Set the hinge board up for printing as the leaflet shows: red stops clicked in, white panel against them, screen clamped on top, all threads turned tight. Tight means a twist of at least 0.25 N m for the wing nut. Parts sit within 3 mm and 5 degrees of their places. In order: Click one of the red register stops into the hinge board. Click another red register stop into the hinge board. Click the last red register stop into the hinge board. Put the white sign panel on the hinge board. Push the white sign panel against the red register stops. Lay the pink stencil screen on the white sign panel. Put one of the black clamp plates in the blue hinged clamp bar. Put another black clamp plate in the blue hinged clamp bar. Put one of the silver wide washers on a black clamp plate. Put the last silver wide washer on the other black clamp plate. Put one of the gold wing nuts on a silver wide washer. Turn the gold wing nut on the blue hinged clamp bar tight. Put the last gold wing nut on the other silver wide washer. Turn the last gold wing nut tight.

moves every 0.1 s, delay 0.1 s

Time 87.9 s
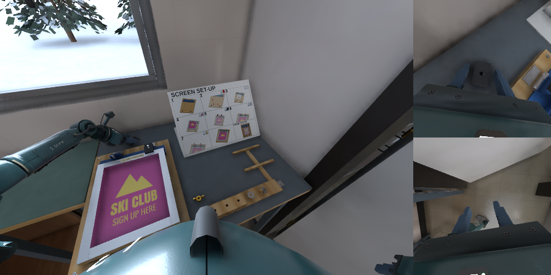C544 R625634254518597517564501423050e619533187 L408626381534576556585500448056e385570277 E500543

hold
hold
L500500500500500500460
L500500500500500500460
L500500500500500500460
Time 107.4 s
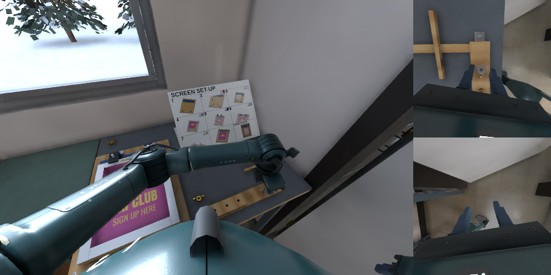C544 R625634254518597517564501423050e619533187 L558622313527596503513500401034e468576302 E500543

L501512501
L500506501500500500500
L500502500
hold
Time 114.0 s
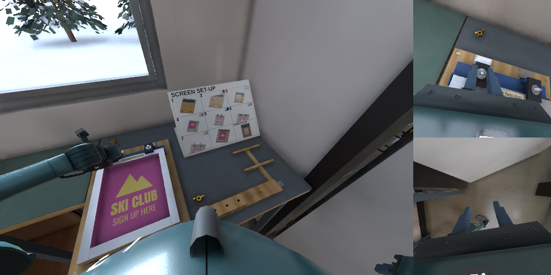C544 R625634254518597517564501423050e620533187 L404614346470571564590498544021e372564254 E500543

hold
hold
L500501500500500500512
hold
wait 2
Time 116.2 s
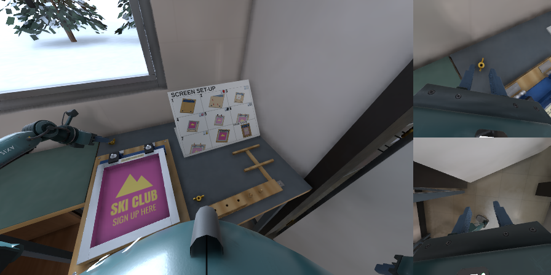C544 R625634254518597517564501423050e620533187 L381616371521575562594501467033e375562262 E500543

hold
hold
hold
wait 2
L502506506
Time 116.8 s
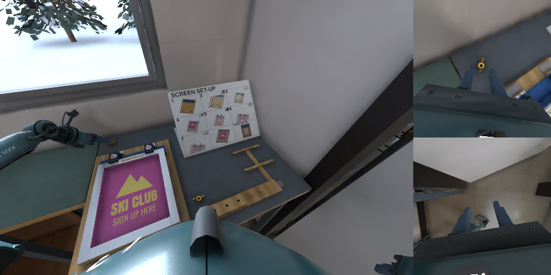C544 R625635254518597517564501423050e620533187 L382616371522575562594501467033e375563263 E500543

L504512512500501500500
L506517515
L506519515500501500500
L504518510
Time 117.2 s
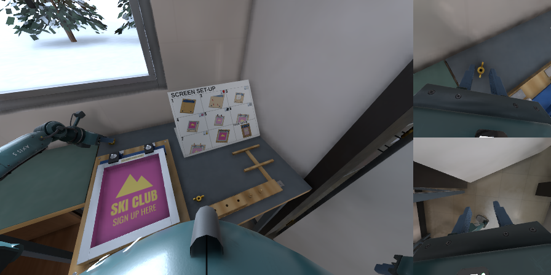C544 R625635254518597517564501423050e620533187 L383622376523575562594500465033e378566267 E500543

L501514504
L500508500
hold
hold
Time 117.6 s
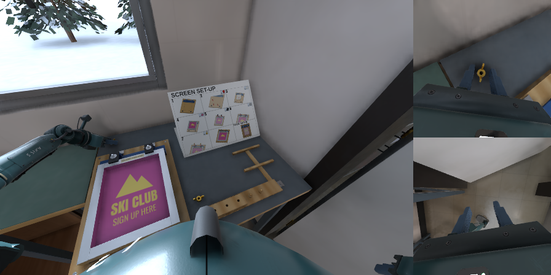C544 R625635254518597517564501423050e620533187 L384627378523575562594500465033e381570271 E500543

hold
L499499500500500500467
hold
hold
hold
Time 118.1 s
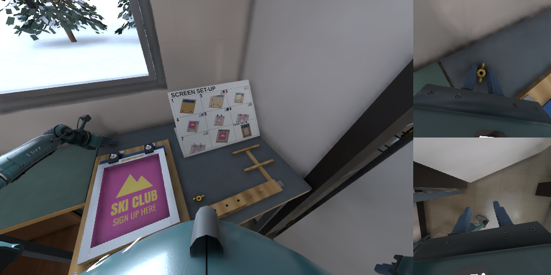C544 R625635254518597517564501423050e620533187 L384626378523575562594500465019e381570271 E500543

hold
hold
L501490499
L502480497500498500500
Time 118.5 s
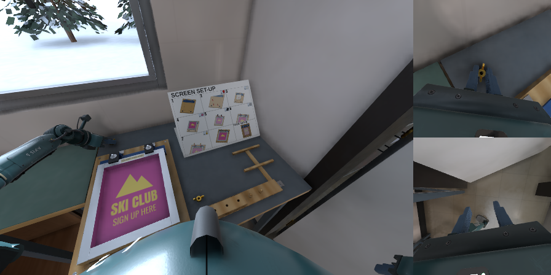C544 R625635254518597517564501423050e620533187 L384626378523575562594500465017e381570271 E500543

L508475489500491500500
L515475479500484500500
L519478472500480500500
L521483470500478499500e489491476
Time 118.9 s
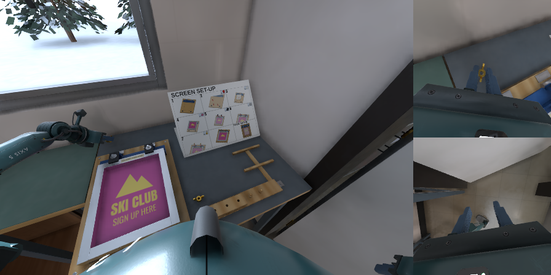C544 R625635254518597517564501423050e620533187 L388615371512575565598501481017e375563263 E500543

L521486470500477499500
L522485468500475499500
L524482464500473499500
L522485466500475499500
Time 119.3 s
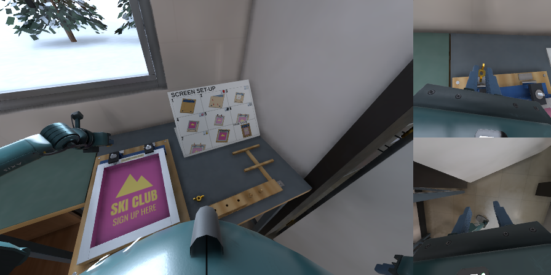C544 R625634254518597517564501423050e620533187 L398609357489575565599500516017e371559255 E500543

L517490472500479500500
L512500480499485500500
L507507489499491500500
L503508496
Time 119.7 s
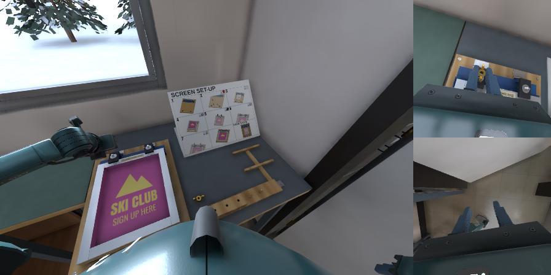C544 R625635254518597517564501423050e619533187 L404606346473575560591500542017e372560255 E500543

L501504499
hold
hold
L500501500500499500500
hold
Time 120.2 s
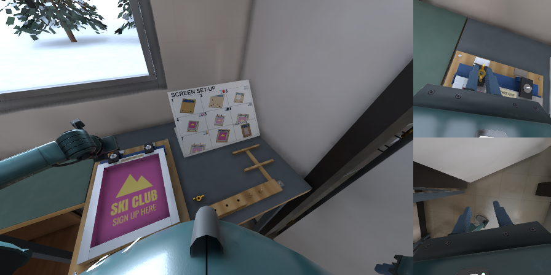C544 R625634254518597517564501423050e620533187 L405607346472575559590500543017e372561256 E500543

L500500500500500500500
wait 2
L500501500
L500503499499500500500
L500505499
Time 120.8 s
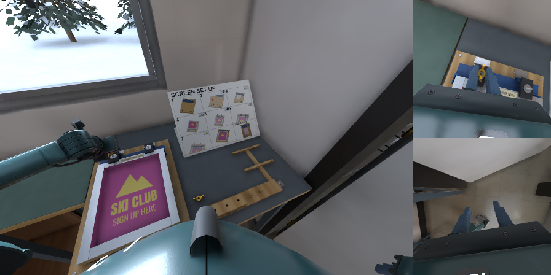C544 R625634254518597517564501423050e620533187 L405608346471575559590500544017e372561256 E500543

L500506500499500500500
L500505500499500500500
L500503500
L500503500
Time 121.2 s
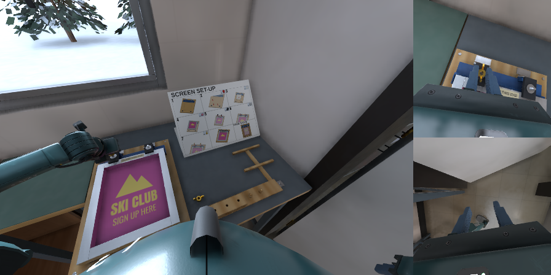C544 R625634254518597517564501423050e620533187 L405610345471576558590501544017e373562256 E500543

L500504500
L500505500
L500505500
L500505500
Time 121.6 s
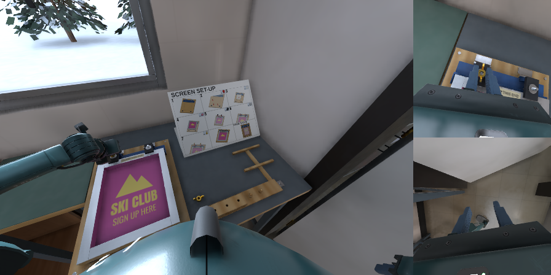C544 R625634254518597517564501423050e620533187 L405612346471576558590501544017e373563256 E500543

hold
hold
L500501501500500500500
hold
hold
hold
L500500500
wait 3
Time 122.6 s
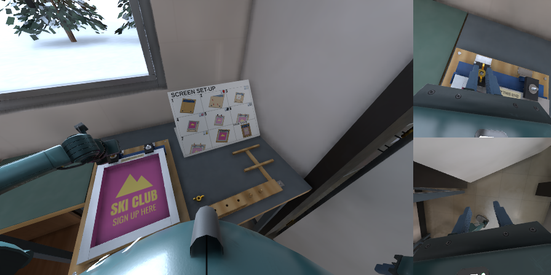C544 R625634254518597517564501423050e620533187 L405611346471576558590501544017e373563256 E500543

L500500500500500500512
hold
hold
hold
L500499500500500500521
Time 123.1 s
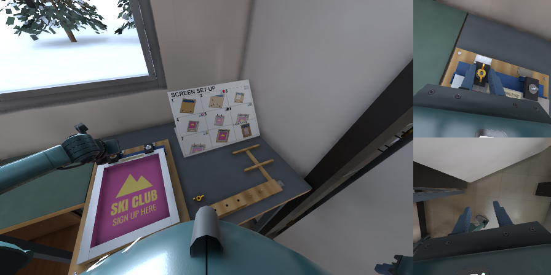C544 R625634254518597517564501423050e619533187 L405612346471576558590501544029e373563256 E500543

L500494500499500500500
L499489500496500498500
L498491499486500494500
L496496497477500489500
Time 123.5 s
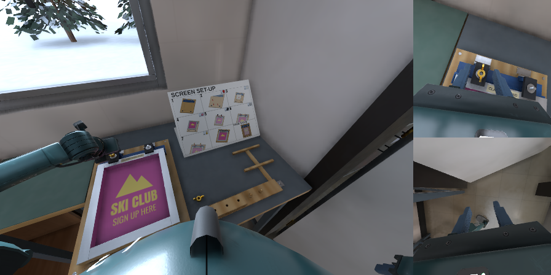C544 R625634254518597517564501423050e619533187 L405609345472578556590501544050e373562256 E500543

L496499496470500485500
L497499495468500483500
L499499496472500485500
L500502496479500490500
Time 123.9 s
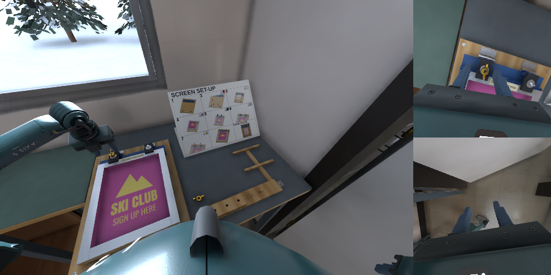C544 R625634254518597517564501423050e620533187 L403608344490597520590500543050e376563265 E500543

L500508497489500495500
L500511497496500498500
L502508491499499499500
L503503485500498500500
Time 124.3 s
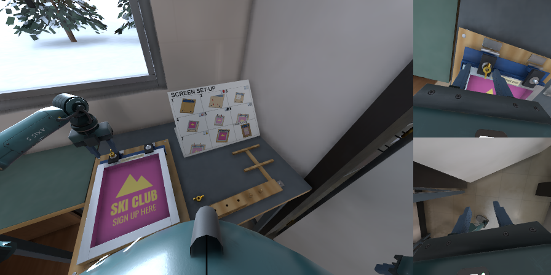C544 R625634254518597517564501423050e620533187 L403611342500600500590500543050e380565271 E500543

L497500483
L490500485500498500500
L485501491500498500500
L481501496
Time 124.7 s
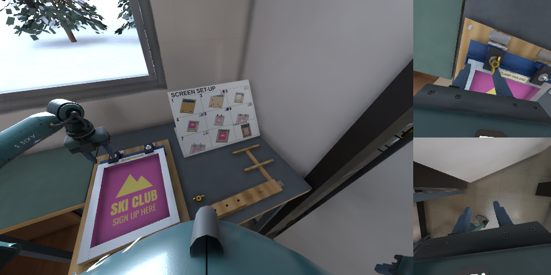C544 R625635254518597517564501423050e619533187 L402611336501600500589499545050e376563265 E500543

L482500505499498500500
L486500513500497500500
L490500517
L493500518500498501500
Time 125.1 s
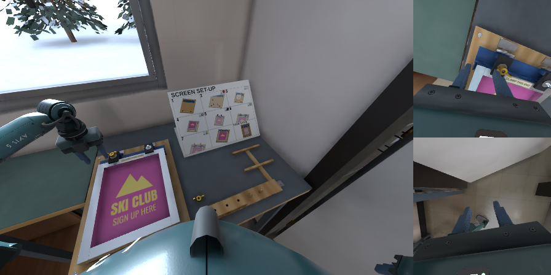C544 R625635254518597517564501423050e619533187 L396611338501600500588499547050e376563265 E500543

L502500518500498500500
L511500515501498500500
L516500510501498501500
L518500504
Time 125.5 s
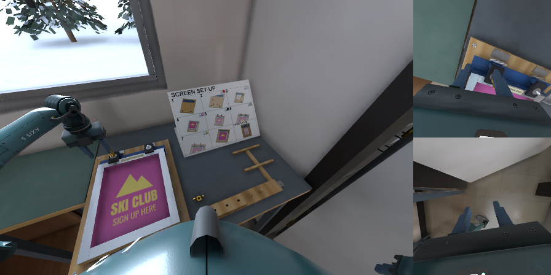C544 R625634254518597517564501423050e620533187 L396611344501600500587500550049e380564271 E500543

L518500495500498500500
L515500487
L512500482500498499500
L509501480
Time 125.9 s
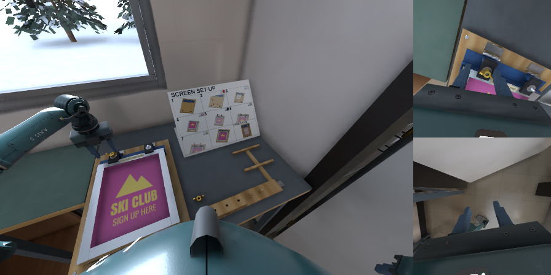C544 R625634254518597517564501423050e620533187 L402611343500600500585500552050e380565272 E500543

L500501481499499500500
L491500485500498500500
L485500489
L482500494499498500500
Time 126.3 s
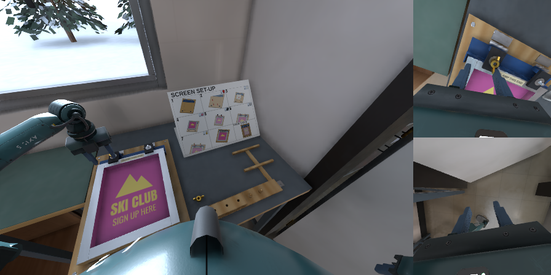C544 R625635254518597517564501423050e619533187 L403612336500600501584500554050e376564265 E500543

L482500503499498500500
L485500512500498500500
L488500517500498500500
L491500518500497501500
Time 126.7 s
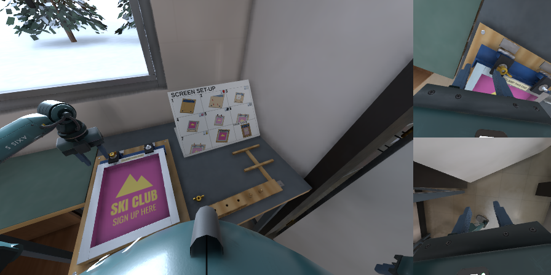C544 R625635254518597517564501423050e619533187 L396612337501600500583499556050e376563265 E500543

L500500518
L509500515501498500500
L515500511501498500500
L518500506501498500500
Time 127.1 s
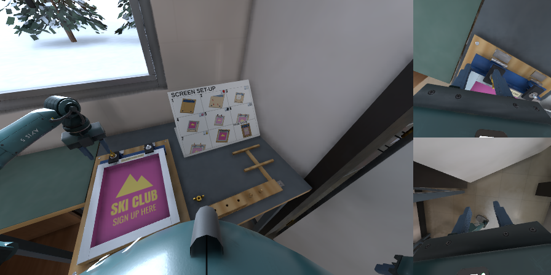C544 R625634254518597517564501423050e620533187 L396612343500600500581500559049e379565271 E500543

L519500497500498500500
L516500490
L509500491
hold
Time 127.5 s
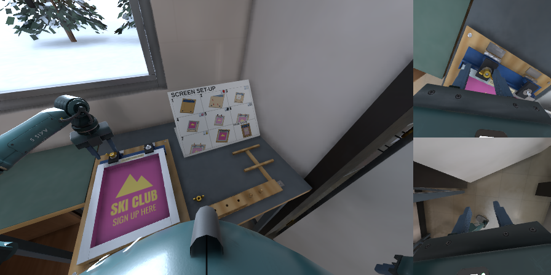C544 R625634254518597517564501423050e620533187 L402612343500600500579500561050e380566272 E500543

hold
hold
L505500492500499500500
L507500485500498500500
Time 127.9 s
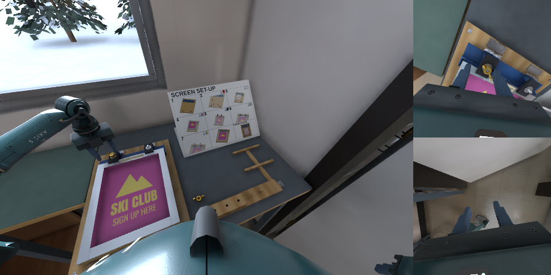C544 R625634254518597517564501423050e620533187 L403612342500600500579500561050e380566271 E500543

L502500482500498500500
L493500484500498500500
L486500488
L482500492499498500500
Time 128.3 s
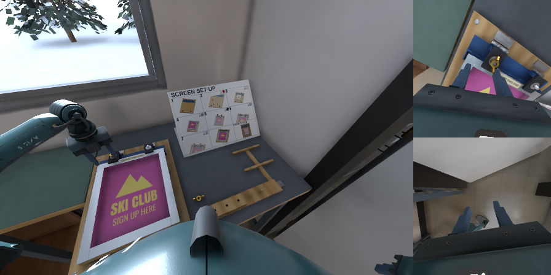C544 R625635254518597517564501423050e619533187 L404612336500600501577499563050e377564265 E500543

L482500501
L484500509500498500500
L486500515500498500500
L488500517500497501500
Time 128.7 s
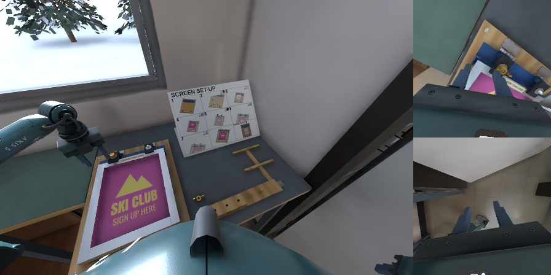C544 R625635254518597517564501423050e619533187 L397612336501600500576499565050e375563264 E500543

L497500518
L508500517501498500500
L514500513501498500500
L517500508
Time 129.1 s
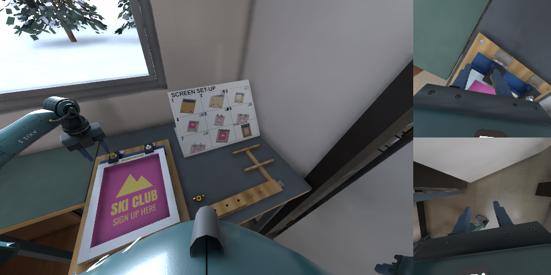C544 R625634254518597517564501423050e620533187 L396612342501600500574500567049e379565270 E500543

L519500499500498500500
L518500490500498500500
L515500485500498500500
L512500483
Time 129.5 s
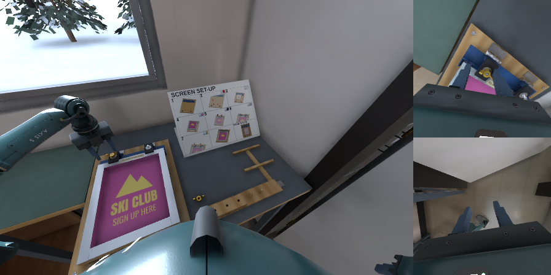C544 R625634254518597517564501423050e620533187 L402612342500600500572500569050e380566271 E500543

L504500482500499500500
L495501483500498499500
L487501486
L483500490499498500500
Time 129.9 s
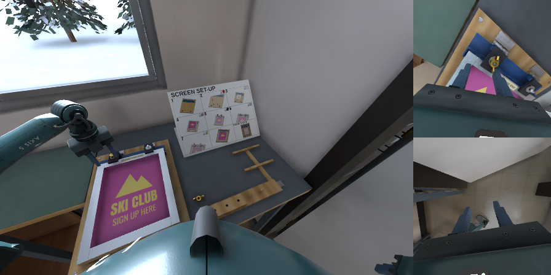C544 R625635254518597517564501423050e619533187 L405612336500600501570499571050e377565265 E500543

L482500499
L482500508500498500500
L485500514500498500500
L487500516500497501500
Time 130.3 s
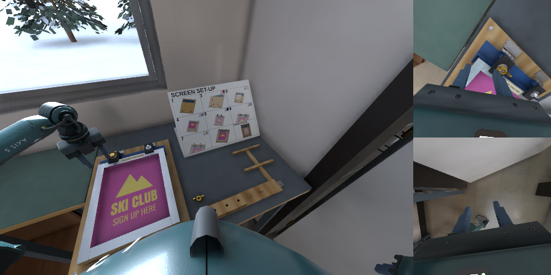C544 R625635254518597517564501423050e619533187 L398612335501600500569499572050e375563263 E500543

L496500517
L506500517500498500500
L513500514
L517500509501498500500
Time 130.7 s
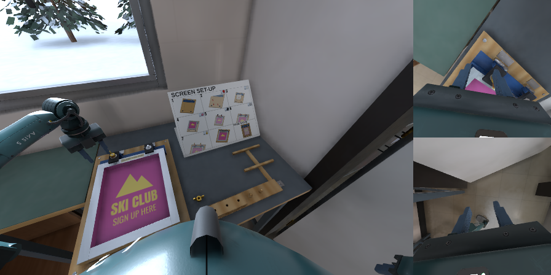C544 R625634254518597517564501423050e620533187 L396612341501600500566500575049e378565269 E500543

L519500501501498500500
L519500492500498500500
L517500486500498500500
L515500485
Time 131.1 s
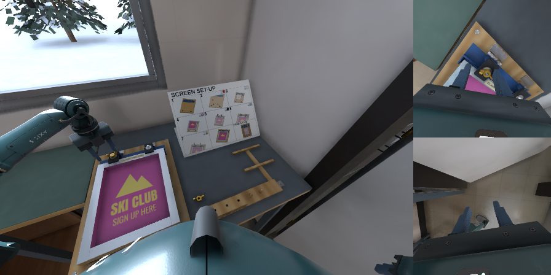C544 R625634254518597517564501423050e620533187 L403612342500600500564500577050e380566271 E500543

L508500490
L502501498500500499486
L498502511
L496502520
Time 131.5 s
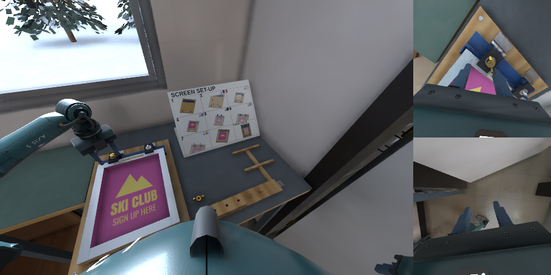C544 R625635254518597517564501423050e620533187 L406612338500600500563500577050e379566269 E500543

L496504516
L499505506
hold
L500501500
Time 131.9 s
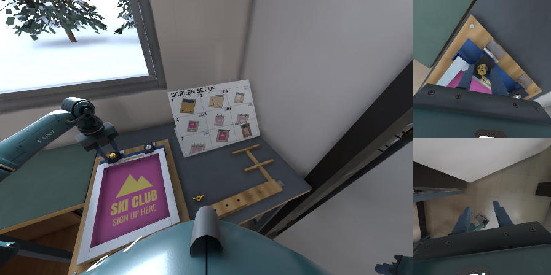C544 R625634254518597517564501423050e620533187 L405614344501600500563499577036e382568273 E500543

hold
L500500500500500501464
hold
L500500500500500500500
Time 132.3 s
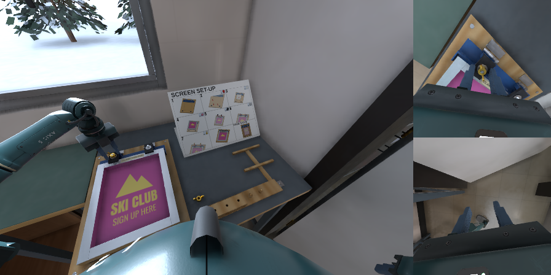C544 R625634254518597517564501423050e620533187 L405614344500600500563500577028e382568273 E500543

hold
hold
hold
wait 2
L500500500500517500500
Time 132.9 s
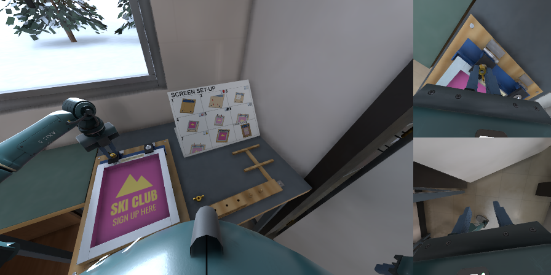C544 R625635254518597517564501423050e619533187 L405614344500600500563500577016e382568273 E500543

L500500500500535500500
L500500500500543499500
L500500500500545499500
L500500500500543500500
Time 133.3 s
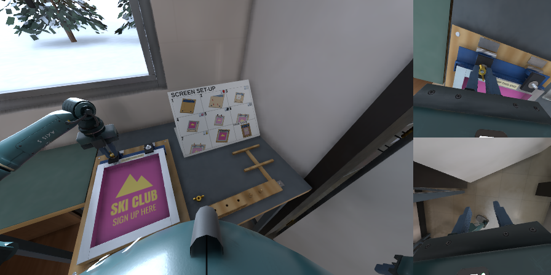C544 R625635254518597517564501423050e620533187 L405614344500600500593500538016e381567273 E500543

L500500500500539500500
L500500500500534500500
L500500500500529500500
L500500500500521500500
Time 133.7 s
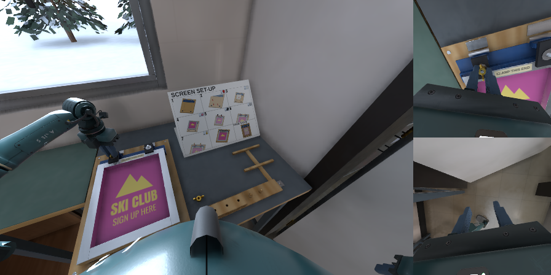C544 R625635254518597517564501423050e620533187 L405614344500600500599500484016e381566273 E500543

L500500500499514500500
L500500500499511500500
L500500500500510500500
L500500500500510499500
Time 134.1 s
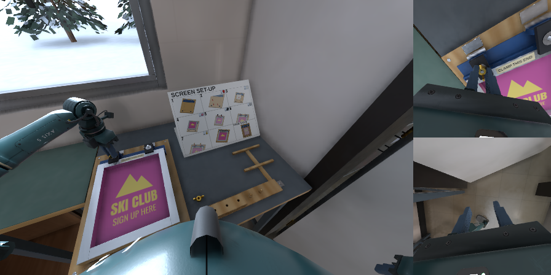C544 R625635254518597517564501423050e619533187 L405614344500600499594500465016e381565274 E500543

L500500500500511499500
L500500500500499500500
hold
hold
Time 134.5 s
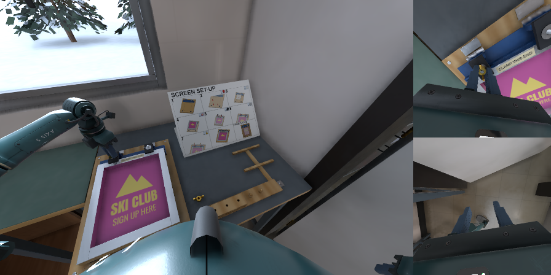C544 R625634254518597517564501423050e620533187 L406614344500600500592499460016e381565273 E500543

hold
hold
L500500500500499500516
hold
hold
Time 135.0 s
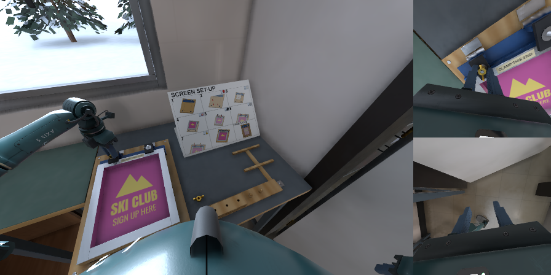C544 R625634254518597517564501423050e620533187 L405614344500600500592499461026e381565273 E500543

hold
L500499500
L500491500
L501481500
L507475497502502500500
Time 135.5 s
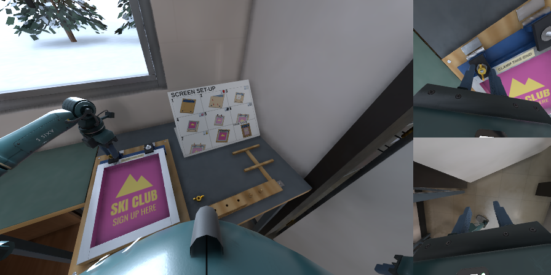C544 R625634254518597517564501423050e620533187 L406613344500600500592499461032e381565273 E500543

L516476493503505499503
L531485486506509497500
L545496480509513495500
L555503475510515493500
